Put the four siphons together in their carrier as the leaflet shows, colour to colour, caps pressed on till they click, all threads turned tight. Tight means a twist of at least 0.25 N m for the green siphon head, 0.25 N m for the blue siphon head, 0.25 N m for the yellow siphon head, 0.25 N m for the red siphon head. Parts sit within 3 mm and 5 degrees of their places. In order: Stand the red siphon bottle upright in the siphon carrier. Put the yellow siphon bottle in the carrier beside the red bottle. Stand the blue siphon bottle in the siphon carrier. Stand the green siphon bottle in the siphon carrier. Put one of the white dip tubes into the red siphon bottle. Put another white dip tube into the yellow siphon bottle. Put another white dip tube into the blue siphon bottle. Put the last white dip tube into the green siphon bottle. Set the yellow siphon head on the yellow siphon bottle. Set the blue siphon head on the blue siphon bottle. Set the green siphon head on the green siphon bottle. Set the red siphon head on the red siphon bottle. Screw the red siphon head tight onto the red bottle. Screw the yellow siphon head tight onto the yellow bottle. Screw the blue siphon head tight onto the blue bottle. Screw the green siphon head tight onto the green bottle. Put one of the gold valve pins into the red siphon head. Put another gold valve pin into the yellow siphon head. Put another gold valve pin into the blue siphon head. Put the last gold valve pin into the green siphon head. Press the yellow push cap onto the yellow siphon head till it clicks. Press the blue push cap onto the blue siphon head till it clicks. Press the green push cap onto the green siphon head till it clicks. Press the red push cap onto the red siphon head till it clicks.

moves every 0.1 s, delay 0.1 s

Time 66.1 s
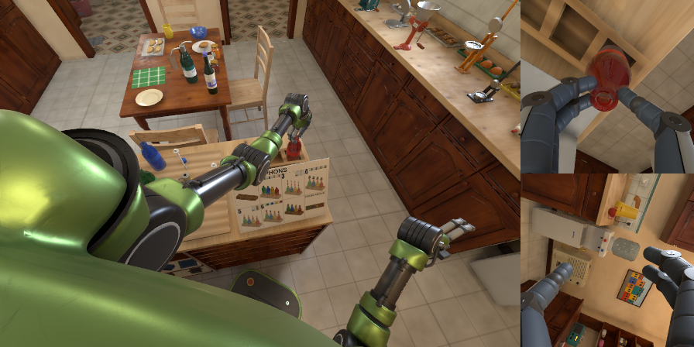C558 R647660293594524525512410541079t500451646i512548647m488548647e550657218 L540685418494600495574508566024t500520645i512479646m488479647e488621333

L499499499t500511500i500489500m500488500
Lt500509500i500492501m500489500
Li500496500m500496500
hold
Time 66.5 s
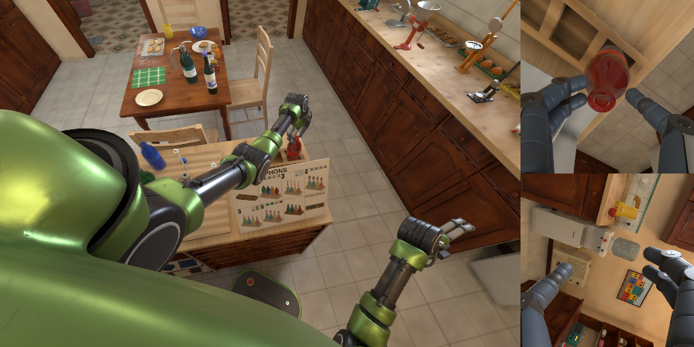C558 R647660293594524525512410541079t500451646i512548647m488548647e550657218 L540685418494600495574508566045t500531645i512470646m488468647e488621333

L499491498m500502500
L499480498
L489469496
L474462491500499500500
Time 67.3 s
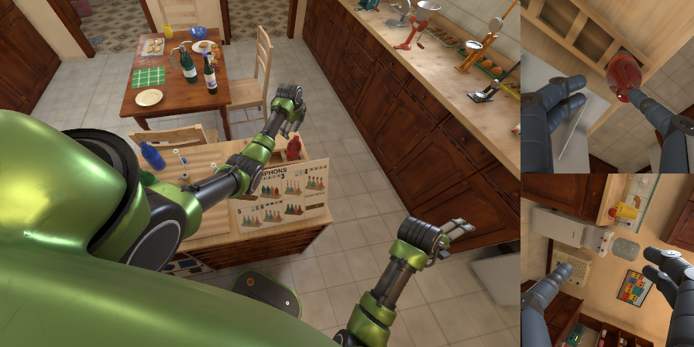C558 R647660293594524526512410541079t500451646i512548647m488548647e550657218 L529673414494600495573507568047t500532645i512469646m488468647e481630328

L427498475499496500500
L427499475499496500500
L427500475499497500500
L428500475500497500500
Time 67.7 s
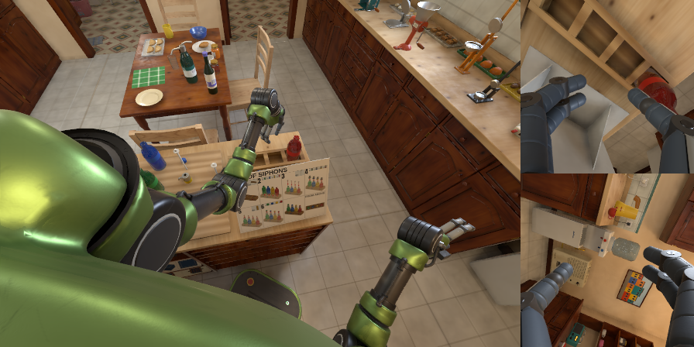C558 R648660293594524526512410541079t500451646i512548647m488548647e551657219 L506672407495600495570507571047t500532645i512469646m488468647e470641319

L428499475500496501500
L428499475500496501500
L428499475499496501500
L428499475499497500500
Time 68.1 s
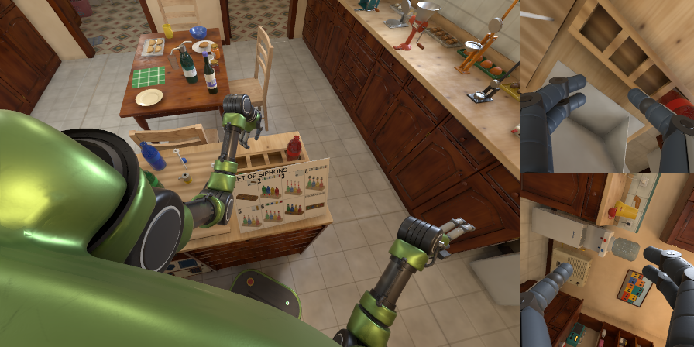C558 R648660293594524526512410541079t500451646i512548647m488548647e551657219 L483672399495600495567507574047t500532645i512469646m488468647e460648310

L428499476500497500500
L428499476500497500500
L428499475500496500500
L428499475500496501500
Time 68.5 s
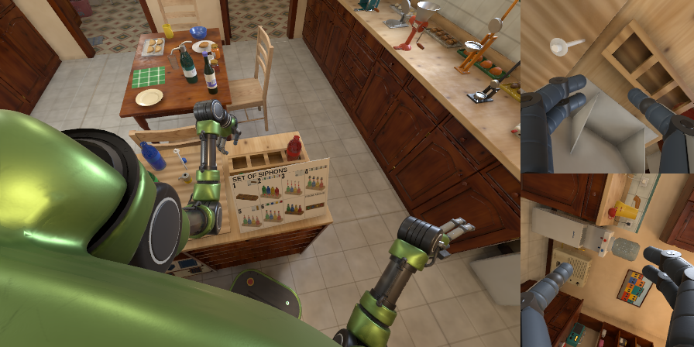C558 R648660293594524526512410541079t500451646i512548647m488548647e551657219 L460672392496600495565506576047t500532645i512469646m488468647e452651303

L428499475500496501500
L429499475500497501500
L429499475500497500500
L429499475500497500500
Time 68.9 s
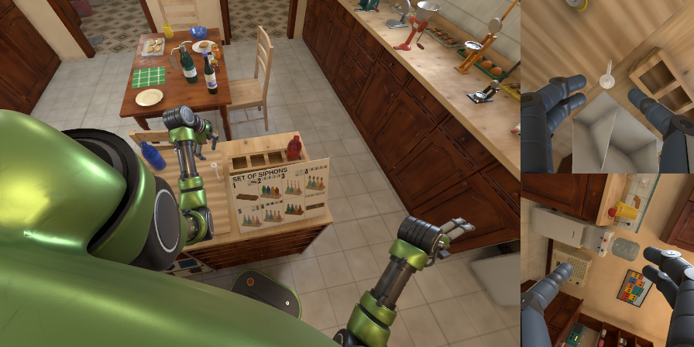C558 R648660293594524526512410541079t500451646i512548647m488548647e551657219 L437672384496600495561506579047t500532645i512469646m488468647e446653297

L429499475500496500500
L428499476500496501500
L428499475500496501500
L428498475500496501500
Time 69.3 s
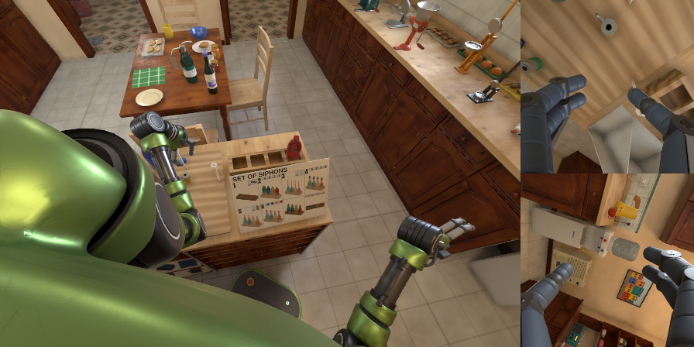C558 R648660293594524526512410541079t500451646i512548647m488548647e551657219 L414672376497600495558506581047t500532645i512469646m488468647e439653295

L429499475
L429498475500497500500
L429499475500496500500
L428498475500496500500
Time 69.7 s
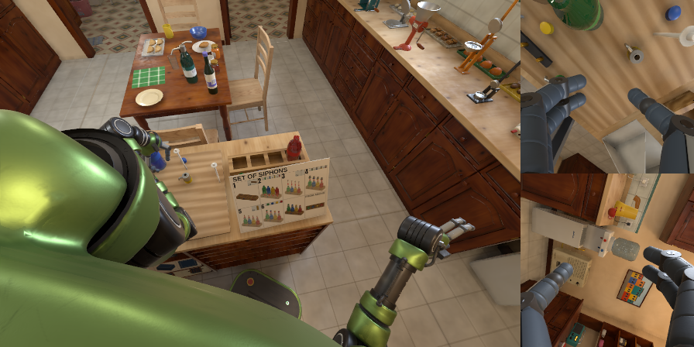C558 R648660293594524526512410541079t500451646i512548647m488548647e551657219 L391671369497600495555506583047t500532645i512469646m488468647e431651295

L429499475500496501500
L428498475500497501500
L429498475500497501500
L429498475500497500500
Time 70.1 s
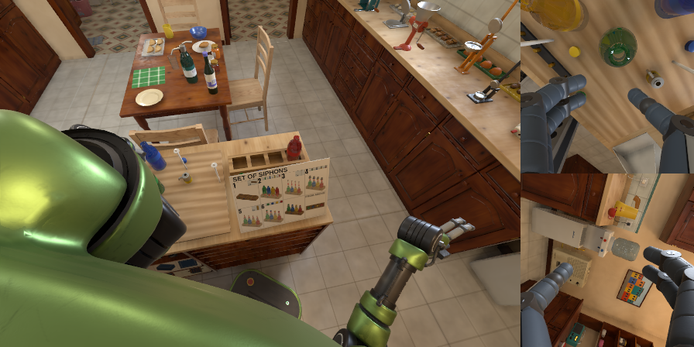C558 R648660293594524526512410541079t500451646i512548647m488548647e551657219 L367671361497600495551506586047t500532645i512469646m488468647e420647297

L432500476500496500500
L436502477
L451509481500497501500
L469517487
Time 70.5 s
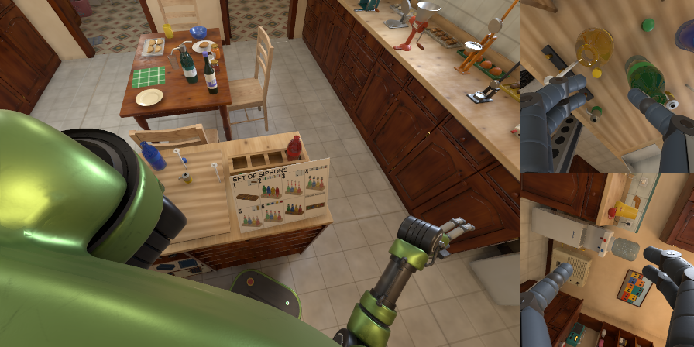C558 R648660293594524526512410541079t500451646i512548647m488548647e551657219 L345672354498600495548506587047t500532645i512469646m488468647e407641297

L486519493
L495513497
hold
hold
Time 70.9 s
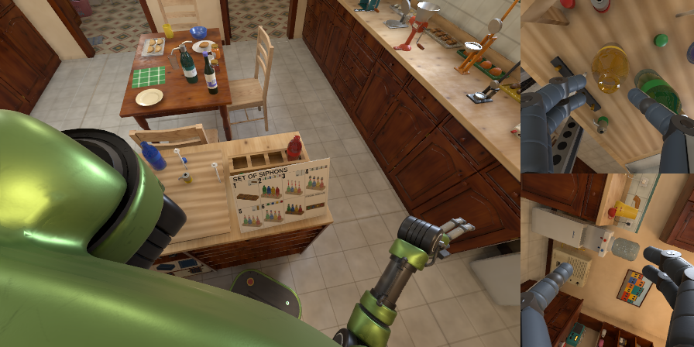C558 R648660293594524525512410541079t500451646i512548647m488548647e552657219 L337677351498600494547506588047t500532645i512469646m488468647e404639297

hold
hold
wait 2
L502499498
hold
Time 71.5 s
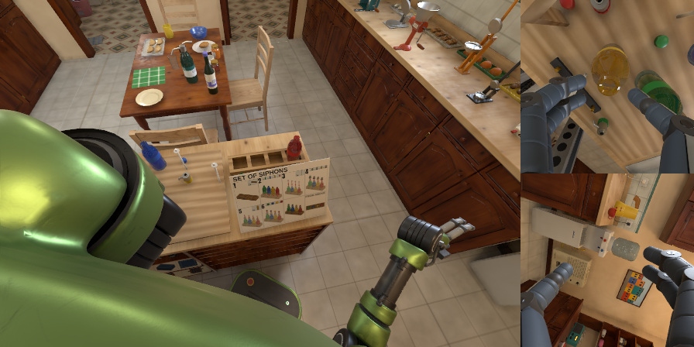C558 R648660293594524525512410541079t500451646i512548647m488548647e552657219 L337678351497600495547506588047t500532645i512469646m488468647e404639297

hold
L501499499
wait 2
L501507499
L501516500500501500500
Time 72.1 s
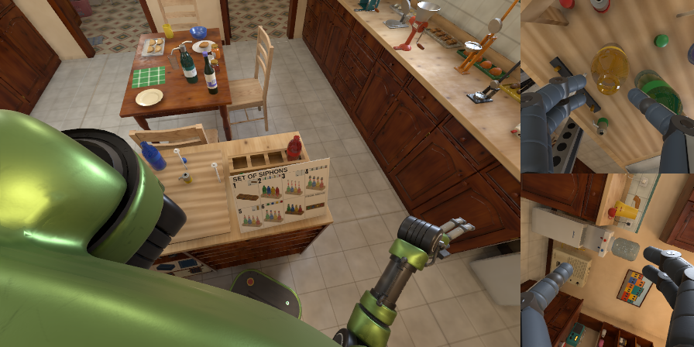C558 R648660293594524525512410541079t500451646i512548647m488548647e552657219 L337678351497600495547506588047t500532645i512469646m488468647e404639296

L501523499
L501524499
L501517499
hold
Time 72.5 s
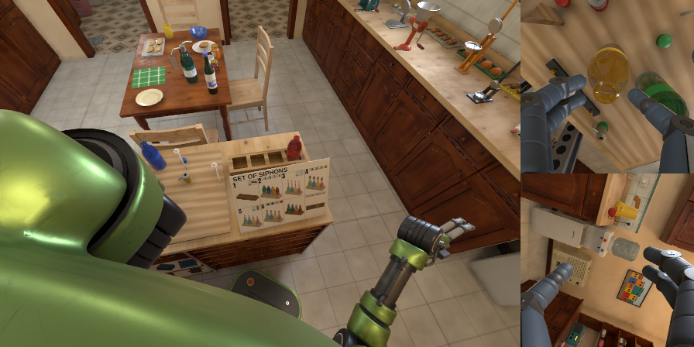C558 R648660293594524525512410541079t500451646i512548647m488548647e551657219 L337684351497600494548506588047t500532645i512469646m488468647e405639296

hold
hold
hold
Lt500496500i500504500m500504500
Lt500495500m500505500
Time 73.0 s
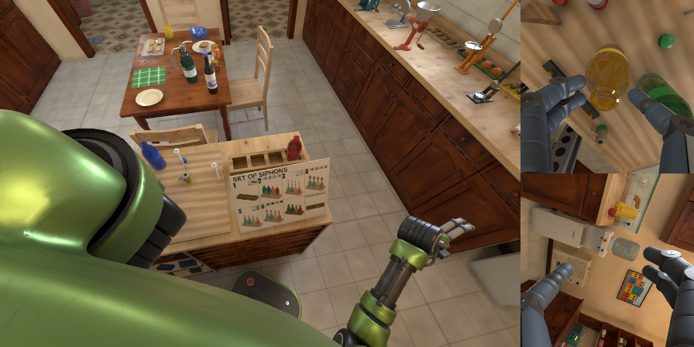C558 R648660293594524525512410541079t500451646i512548647m488548647e551657219 L338686351497600494548506588047t500532645i512469646m488468647e405640296

L500499498t500495500i500505500m500505500
Lt500495500i500504500m500505500
Lt500495500i500504500m500505500
Lt500495500i500504500m500505500
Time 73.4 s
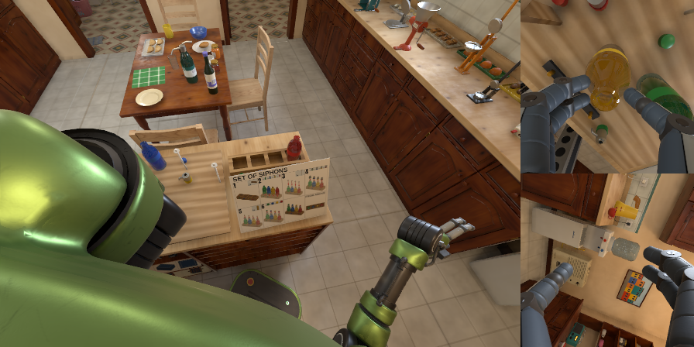C558 R648660293594524525512410541079t500451646i512548647m488548647e552657219 L338686351497600494548506588036t500527645i512474646m488474647e405640296

Lt500495500i500504500m500505500
Lt500495500i500504500m500505500
Lt500498500i500504500m500505500
Lt500501500i500504500m500505500
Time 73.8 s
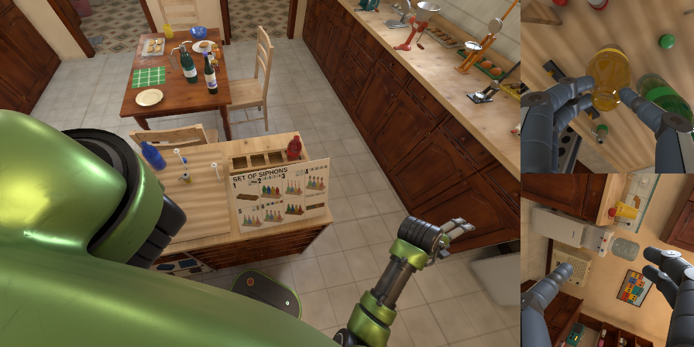C558 R648660293594524525512410541079t500451646i512548647m488548647e551657219 L338686351497600494548506588026t500522646i512478646m488479647e405640296

Li500504501m500500499
Lt500498499i500499500m500502499
Lt500488496i500505498m500508497
Lt500480492i500512495m500515495
L501497499i500513495m500515495
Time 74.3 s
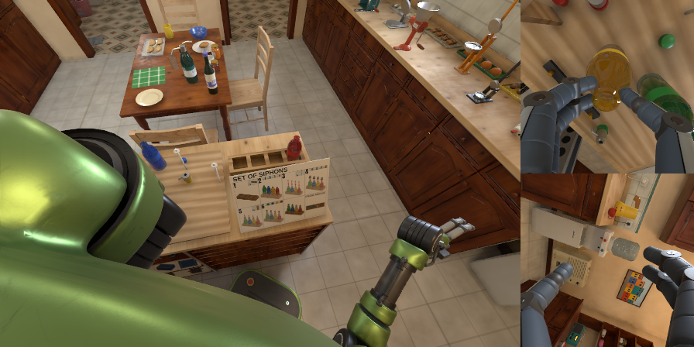C558 R648660293594524525512410541079t500451646i512548647m488548647e552657219 L338686351497600494548506588023t500521645i512481646m488481647e405640296

L500486499m500516495
L501471500t500484494
L503452507t500481493i500515495m500518494
L506437515t500479491i500516494m500520492
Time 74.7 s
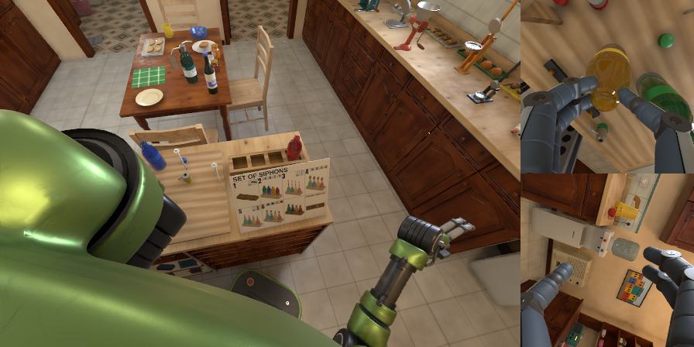C558 R648659293594524525512410541079t500451646i512548647m488548647e552657219 L338684351497600494548506588021t500519645i512482646m488481647e405639296

L510430522t500476489i500518493m500521491
L512429528501501500500
L514431532
L515433534500501500500
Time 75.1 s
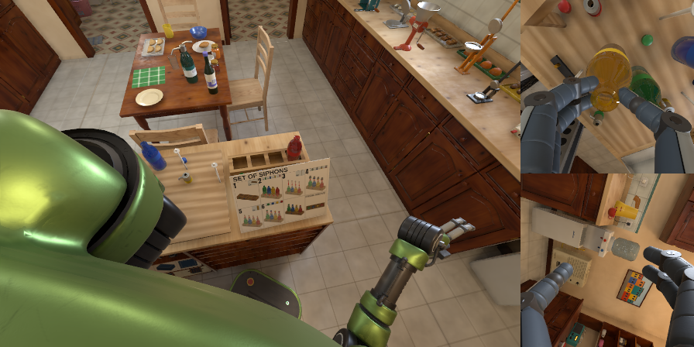C558 R648660293594524525512410541079t500451646i512548647m488548647e552657219 L340664358497600495548506588020t500519645i512482646m488482647e402635301

L518436538500502500500
L521440542
L525449549500502500500
L529458554
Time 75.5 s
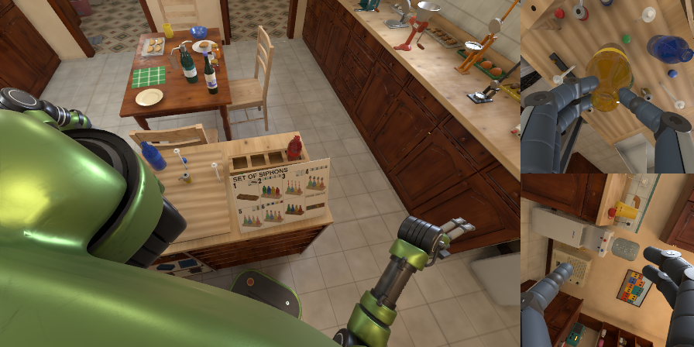C558 R648659293594524525512410541079t500451646i512548647m488548647e552657219 L345644370497600495549506587020t500519645i512482646m488482647e399627311

L532465558500502500500
L535471559501502500500
L538476560501503500500
L540481559
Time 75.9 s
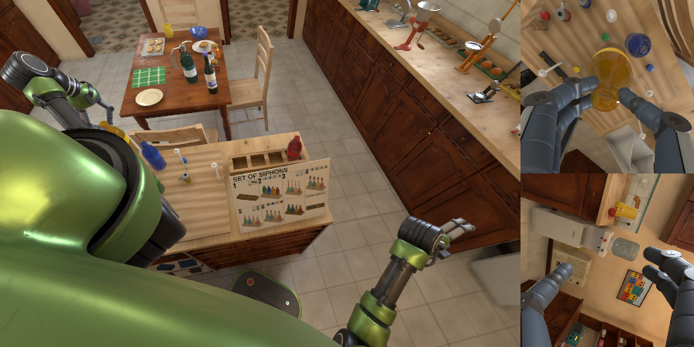C558 R648660293594524525512410541079t500451646i512548647m488548647e552657219 L354633389497600494551507586020t500519645i512482646m488482647e400618323

L543488558501503500500
L546496556
L550502554501503500500
L552506552501503500500
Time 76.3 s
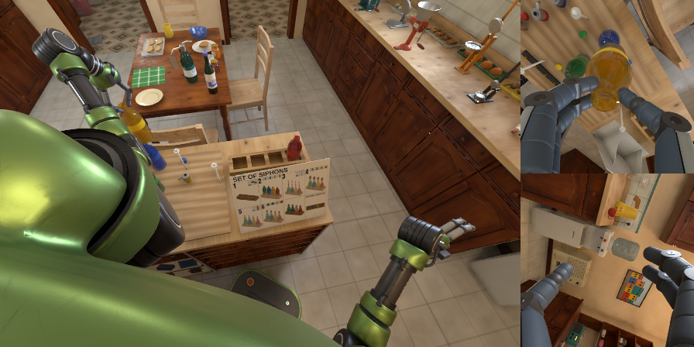C558 R648660293594524525512410541079t500451646i512548647m488548647e552657218 L367629408497600494554506584020t500519645i512482646m488482647e405611334

L555508549501503500500
L557509545501503500500
L561509541500503500500
L564509536500503500500
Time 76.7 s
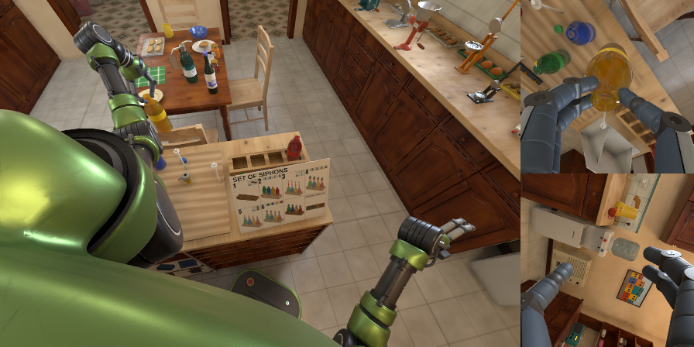C558 R648660293594524525512410541079t500451646i512548647m488548647e551657218 L384633425497600495556506582020t500519645i512482646m488482647e414607342

L566508532501503500500
L569509527501503500500
L571509521501503500500
L572509516501503500500
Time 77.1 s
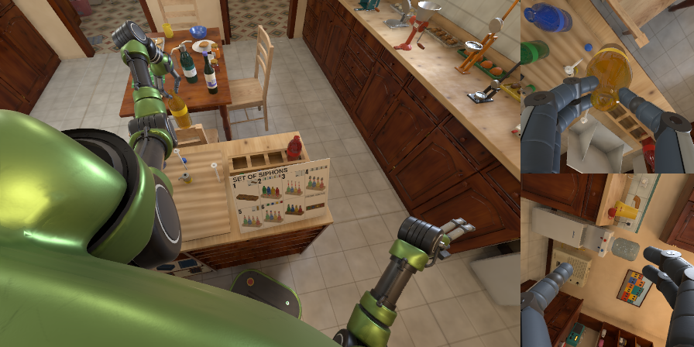C558 R648660293594524525512410541079t500451646i512548647m488548647e551657218 L405637437497600495559506581020t500519645i512482646m488482647e424605347

L573509510501503500500
L574509505500503500500
L574509500500503500500
L575509495500503500500
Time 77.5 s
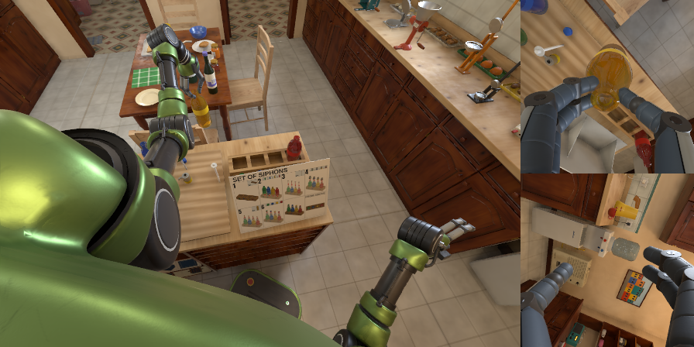C558 R648660293594524525512410541079t500451646i512548647m488548647e551657218 L428641442496600495562506579020t500519645i512482646m488482647e436608349

L574509490501503500500
L574509486501503500500
L573509482500503500500
L572509479500503500500t500477490m500522490
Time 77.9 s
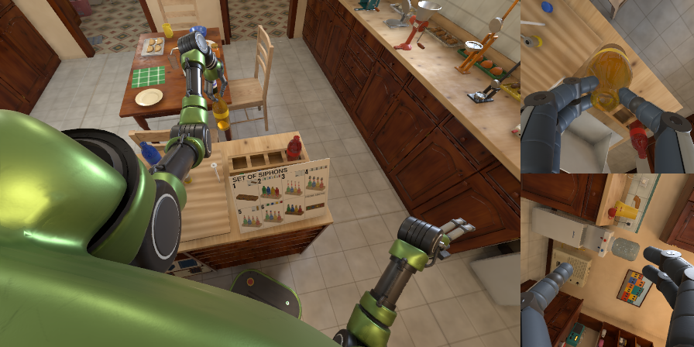C558 R648660293594524525512410541079t500451646i512548647m488548647e551657218 L451645440496600496564506576020t500519645i512482646m488482647e447614347

L571510476
L570510473500503500500
L570509470
L569509468500503500500
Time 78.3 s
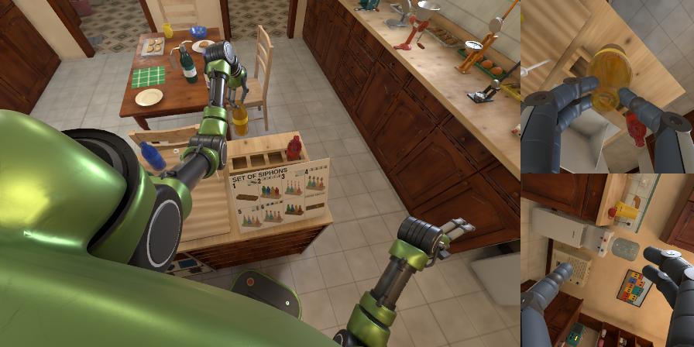C558 R648660293594524525512410541079t500451646i512548647m488548647e551657218 L474649434496600496566506574020t500519645i512482646m488482647e458621342

L567509466
L566510465500502499500
L565512463500502499500
L561516463500502500500
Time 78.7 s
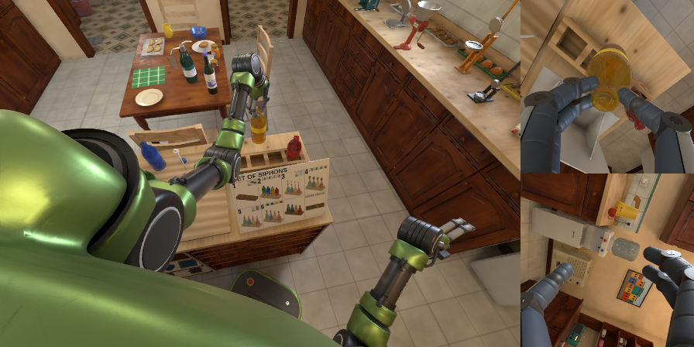C558 R648660293594524525512410541079t500451646i512548647m488548647e550657218 L496653424496600496568506573020t500519645i512482646m488482647e468628335

L550525468500502500500
L537534476
L521537485
L510533492
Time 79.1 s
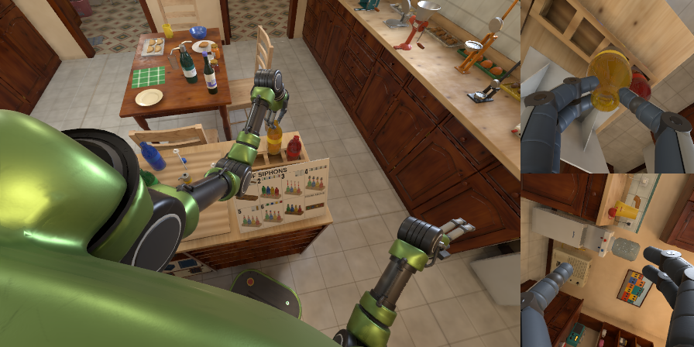C558 R647660293594524525512410541079t500451646i512548647m488548647e550657218 L513661415495600496570506571020t500519645i512483646m488482646e474633328

L502523496
hold
hold
hold
